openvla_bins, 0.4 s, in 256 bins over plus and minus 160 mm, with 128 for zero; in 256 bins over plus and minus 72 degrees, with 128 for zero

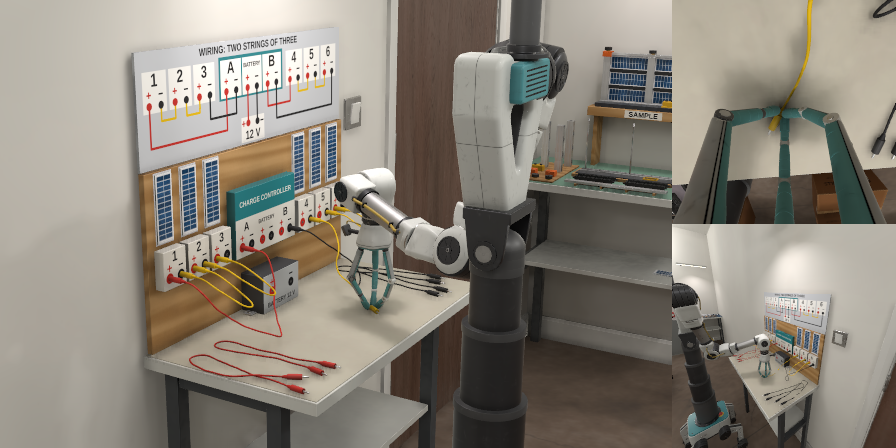R 88 191 2325, -1 96 27, 92 -10 37, 3, tips 0 -13 199, 3 2 199, -6 5 200. Base. Camera 1631, 0 -96 -27

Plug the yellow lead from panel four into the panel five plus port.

128 116 125 128 128 128 0 128 128 128 128 128 128 128 128 128 128 128 128
